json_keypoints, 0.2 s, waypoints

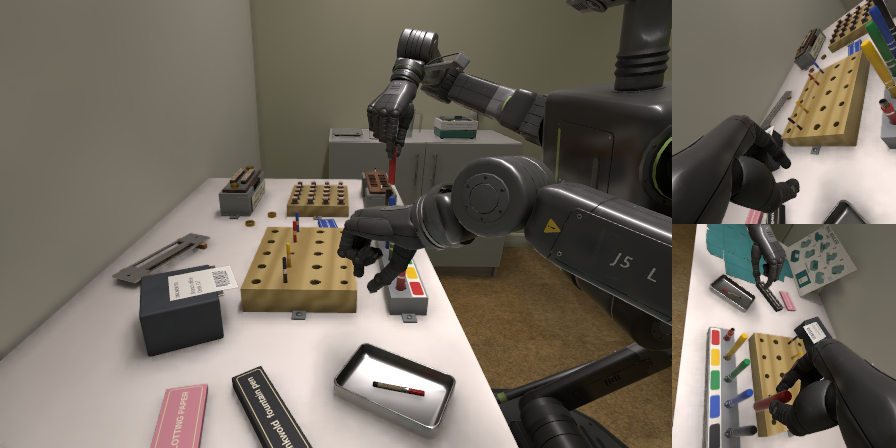R 410 -130 241, 0 0 -100, 57 82 0, 2, tips 15 35 124, 16 59 126, 7 45 63, -10 43 56, -22 42 51. L 482 199 143, 28 -16 -95, -61 73 -31, 5, tips 15 -32 125, 15 -61 126, 7 -43 74, -10 -40 66, -21 -39 60. Base. Camera 522 641 402, 1 -92 -39, -100 -1 1
{"right": {"points": [409.9, -129.4, 360.6, 404.0, -138.6, 240.6, 416.5, -120.5, 240.6], "thumb": [15.3, 35.0, 124.1], "index": [15.7, 58.6, 125.5], "middle": [6.8, 45.2, 62.9], "ring": [-10.3, 42.6, 56.1], "little": [-21.9, 42.1, 51.1]}, "left": {"points": [448.2, 217.9, 256.0, 474.6, 207.6, 138.7, 489.8, 189.4, 146.4], "thumb": [14.8, -32.3, 124.7], "index": [15.3, -61.5, 125.7], "middle": [6.7, -43.1, 74.2], "ring": [-9.6, -40.4, 66.2], "little": [-21.2, -39.2, 59.5]}, "base": [0.0, 0.0, 0.000]}

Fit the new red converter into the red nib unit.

{"right": {"points": [410.6, -129.9, 360.3, 405.2, -138.0, 240.3, 416.5, -121.6, 240.4], "thumb": [16.9, 45.0, 121.1], "index": [16.8, 48.3, 122.2], "middle": [6.7, 45.3, 63.1], "ring": [-10.5, 42.9, 55.8], "little": [-21.5, 42.1, 51.2]}, "left": {"points": [475.4, 162.1, 257.0, 497.0, 154.7, 138.5, 513.3, 136.5, 145.3], "thumb": [14.8, -32.2, 124.7], "index": [15.7, -60.8, 125.7], "middle": [6.7, -43.1, 74.3], "ring": [-9.6, -40.5, 66.2], "little": [-21.1, -39.5, 59.3]}, "base": [0.0, -0.1, 0.000]}
